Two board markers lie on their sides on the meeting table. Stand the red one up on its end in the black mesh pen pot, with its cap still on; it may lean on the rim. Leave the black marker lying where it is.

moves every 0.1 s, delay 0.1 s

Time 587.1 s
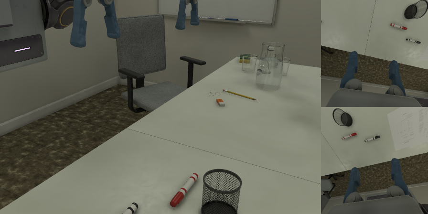C523 R474528382500600500449500414072e411467373 L518534464500600500449500414072e460466452

hold
L499503496500503500500
L499507489500507500500
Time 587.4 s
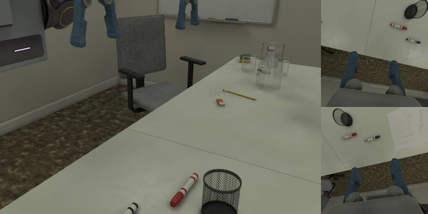C523 R474528382500600500449500414072e411467373 L518534464500600500449500414072e460466452

L497514480501513500500
L497520473501517500500
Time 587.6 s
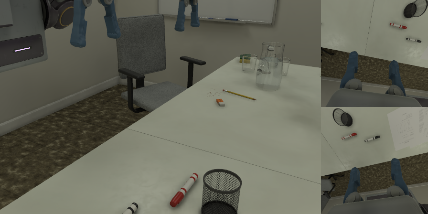C523 R474528382500600500449500414072e411467373 L518535462500600500445500416072e460467451

L495526467501520500500
L495532463501522501500
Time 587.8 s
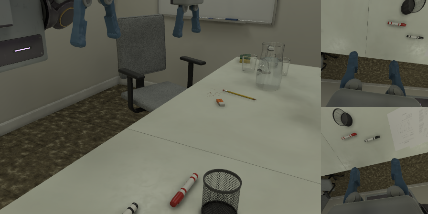C523 R474528382500600500449500414072e411467373 L517539457500600501437501423072e459468447

L495536461501523501500e500515474
L495540460501523501500e500513480
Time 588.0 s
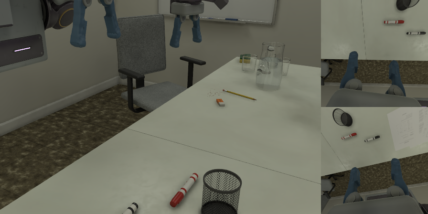C523 R474528382500600500449500414072e411467373 L516544451500600502427501432072e460470442

L495542460501523500500e501510485
L494544460501523500500e503510489
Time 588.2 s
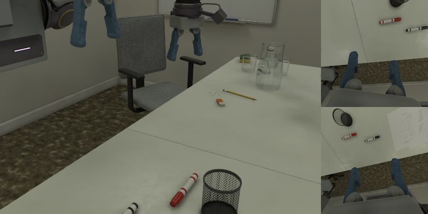C523 R474528382500600500449500414072e411467373 L516551444499600503418501442072e460473438

L494546459501522500500e506511491
L494548459501522500491e510514492
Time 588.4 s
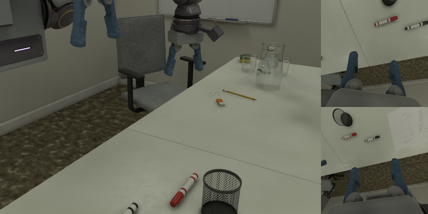C523 R474528382500600500449500414072e411467373 L515559437500600504411501454072e460475436

L495549460501522500500e514516492
L495549462501523500483e517520492
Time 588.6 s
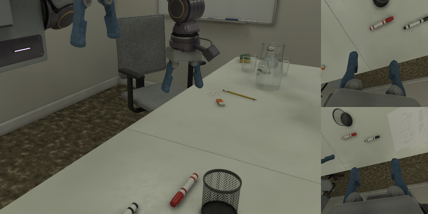C523 R474528382500600500449500414072e411468373 L513567430499600505406501466072e462477435

L496549463501523500500e519523492
L496550465501523499480e520527492
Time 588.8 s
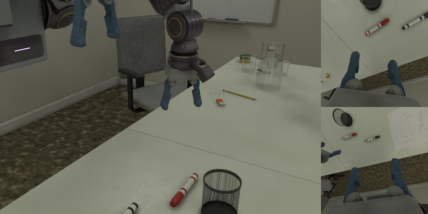C523 R474528382500600500449500414072e411467373 L513576423500600505402501479062e465481433

L496549467501523499500e520530492
L496548470501523499500e519533492
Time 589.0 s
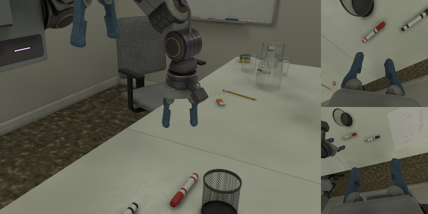C523 R474528382500600500449500414072e411467373 L512585417500600506400501493046e468485432

L497546473501522500500e516535491
L497545476500522500500e513536490
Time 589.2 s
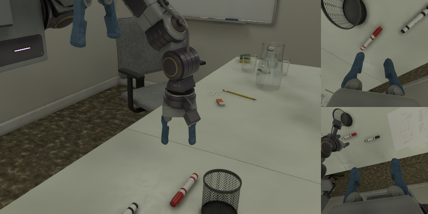C523 R474528382500600500449500414072e411467373 L511593412501600507400501507046e472491430

L498542480500522500500e510537489
L499539484501522500500e508536491
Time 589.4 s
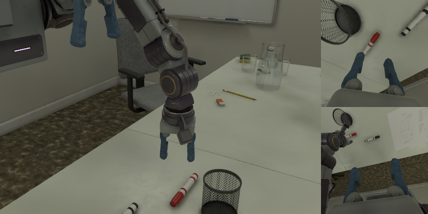C523 R474528382500600500449500414072e411467373 L510601408502600507402500520046e474497429

L500533488501521499500e505530493
L501527492501518499500
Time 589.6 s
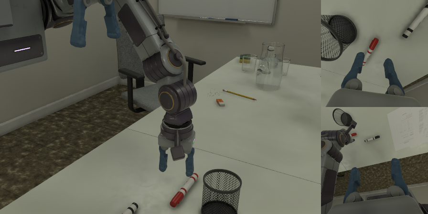C523 R474528382500600500449500414072e411467373 L510607406502600508405500532046e476503427

L501520496500514499500
L501513499500510500500
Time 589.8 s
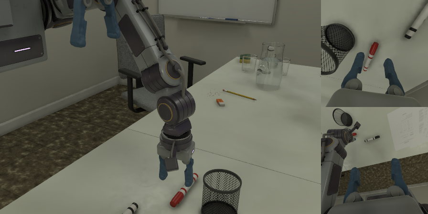C523 R474528382500600500449500414072e411468373 L510612404504600508409500542046e476508426

L500508500500506500500
hold
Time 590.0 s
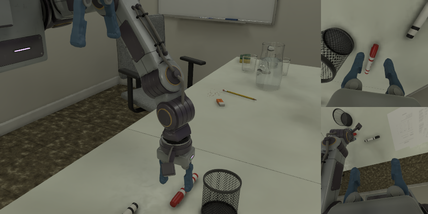C523 R474528382500600500449500414072e411467373 L510614404504600508412500548046e476511425

hold
hold
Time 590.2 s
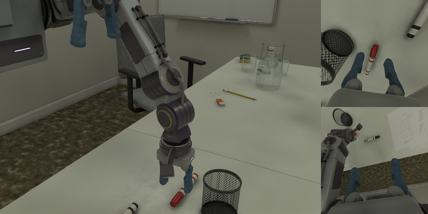C523 R474528382500600500449500414072e411467373 L510615404504600508413500549046e476511425

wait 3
L501507501
L501514501
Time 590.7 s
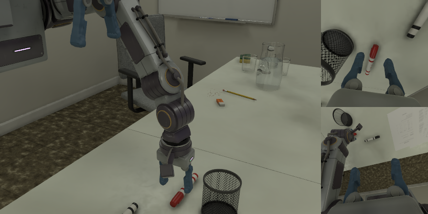C523 R474528382500600500449500414072e411467373 L510615404504600508413500549046e476511425

L501521502
L501524502
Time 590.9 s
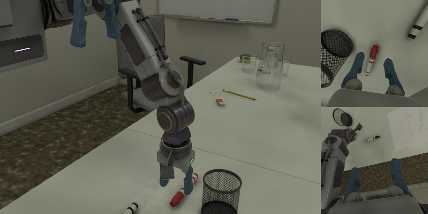C523 R474528382500600500449500414072e411468373 L510617404504600508413500549046e477513425

L501522501
L500518501500500499460
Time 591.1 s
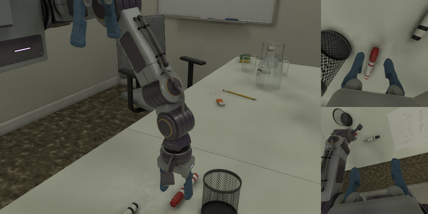C523 R474528382500600500449500414072e411467373 L510621405504600508413500549046e477517425

L500512500500500499460
L500507500500500499460
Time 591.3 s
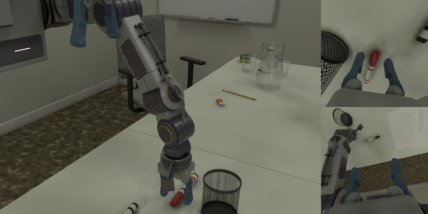C523 R474528382500600500449500414072e411467373 L510624405504600508413500549046e478520425

L500504500500500500460
L500501500500500500465
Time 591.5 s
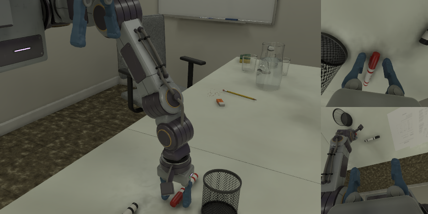C523 R474528382500600500449500414072e411467373 L510626405505600508413500549035e478522425

hold
L500500500
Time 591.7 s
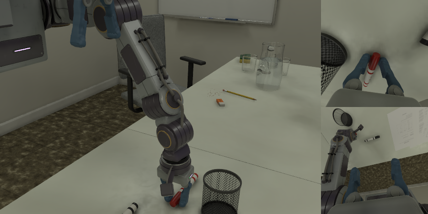C523 R474528382500600500449500414072e411467373 L510626405505600508413500549020e478522425

hold
hold
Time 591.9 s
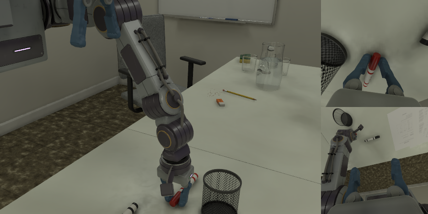C523 R474528382500600500449500414072e411468373 L510626405505600508413500549019e478522425

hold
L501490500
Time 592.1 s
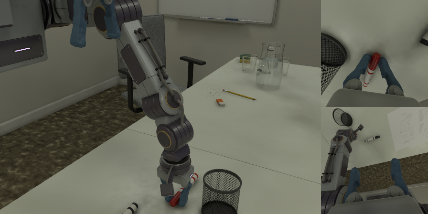C523 R474528382500600500449500414072e411468373 L510626405505600508413500549019e478522425

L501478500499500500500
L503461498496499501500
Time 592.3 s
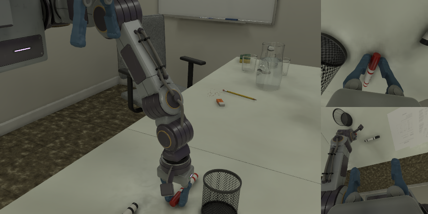C523 R474528382500600500449500414072e411468373 L510625405505600508413500549019e478521425

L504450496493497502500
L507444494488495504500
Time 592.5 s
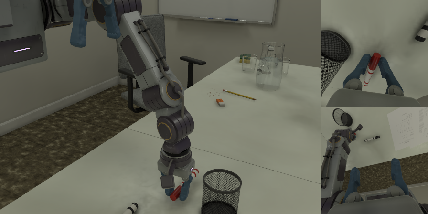C523 R474528382500600500449500414072e411468373 L511620405505600506413501549020e477516425

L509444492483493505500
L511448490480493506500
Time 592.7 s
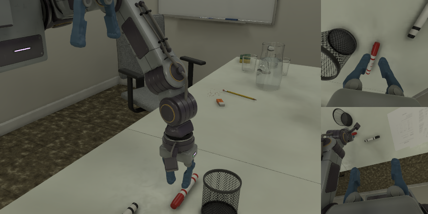C523 R474528382500600500449500414072e411467373 L512610404503600501411503546017e478507428

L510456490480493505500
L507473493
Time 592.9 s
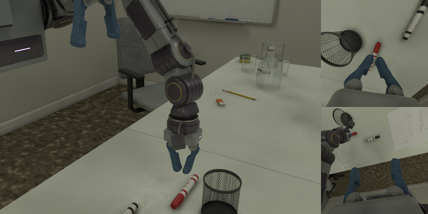C523 R474528382500600500449500414072e411467373 L514601402501599489409505542001e480500433

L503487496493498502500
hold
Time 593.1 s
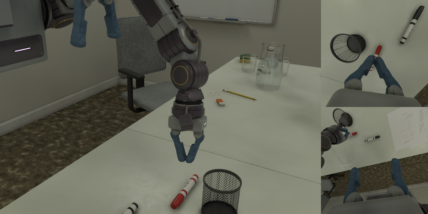C523 R474528382500600500449500414072e411467373 L515595401499598479408507538000e481496438

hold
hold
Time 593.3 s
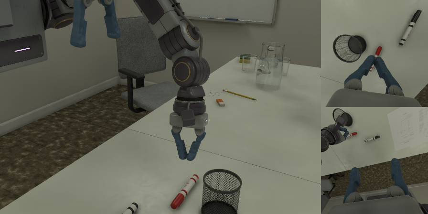C523 R474528382500600500449500414072e411468373 L515594400498597478408507538000e482496439

L498489500502501499540
L496478501505502499540
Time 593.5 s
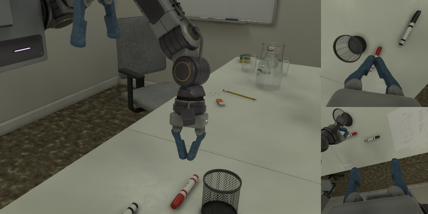C523 R474528382500600500449500414072e411467373 L515594400498597477408507538000e482496439

L493475500510503498540
L490484500514504497540
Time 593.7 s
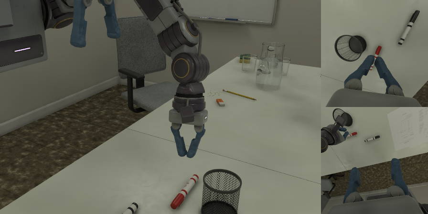C523 R474528382500600500449500414072e411467373 L515591400498598479408507539005e480493438

L489509500516505497533
L489534501515505497500
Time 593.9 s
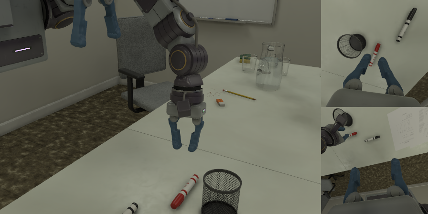C523 R474528382500600500449500414072e411468373 L513587400500599487409505541022e477490436

L493551502512504498500
L495555501509503498500
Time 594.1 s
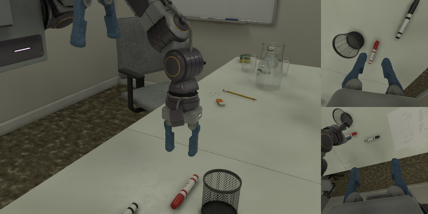C523 R474528382500600500449500414072e411468373 L511592400501600496410503544040e474494431

L497550501507502498500e507541488
L499542501505502498500
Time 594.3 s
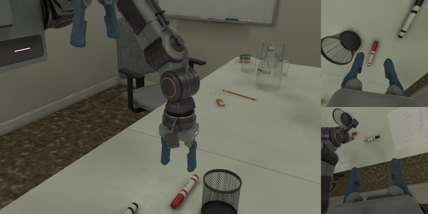C523 R474528382500600500449500414072e411468373 L511601401502600502411501546046e475501427

L500531502
L500521501502501499500
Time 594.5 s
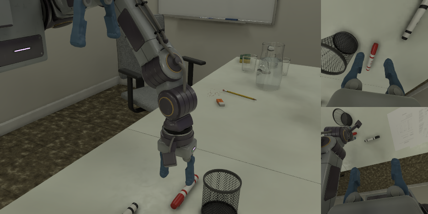C523 R474528382500600500449500414072e411467373 L510609401503600506412500547046e476508426

L500511501
hold
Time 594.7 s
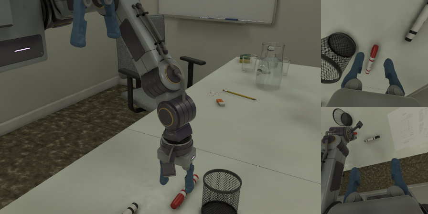C523 R474528382500600500449500414072e411467373 L510613401504600507412500548046e477511425

hold
hold
